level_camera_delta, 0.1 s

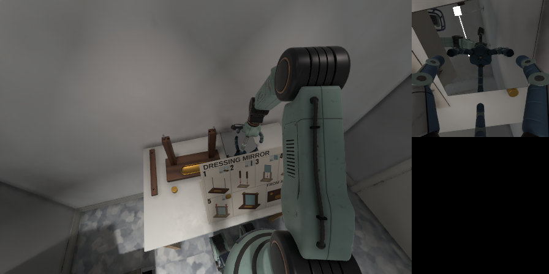R 226 701 503, 0 100 0, 50 0 87, 140, tips 0 -79 147, 68 39 146, -67 39 147. Base. Camera 758, 0 80 60, 100 0 0

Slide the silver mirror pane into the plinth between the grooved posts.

R499501499500532500499t500500500i500500500m500500500
